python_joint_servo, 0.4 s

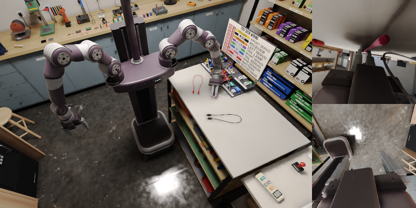R joints 60 27 27 103 0 23 -60, 238 -499 121, 0 0 -100, 0 -100 0, 94. L joints 80 49 62 47 -126 -67 -159, 274 459 19, 67 -49 -56, 58 81 -1, 15. Torso joints 771. Base. Camera 917 -177 978, -61 17 -78, 36 93 -8
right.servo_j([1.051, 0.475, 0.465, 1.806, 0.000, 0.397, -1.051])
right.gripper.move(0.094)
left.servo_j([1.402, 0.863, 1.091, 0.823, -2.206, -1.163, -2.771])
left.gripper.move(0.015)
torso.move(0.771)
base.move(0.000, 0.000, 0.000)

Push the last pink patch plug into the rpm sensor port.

left.servo_j([1.398, 0.755, 1.110, 0.895, -2.214, -1.170, -2.731])
left.gripper.move(0.000)
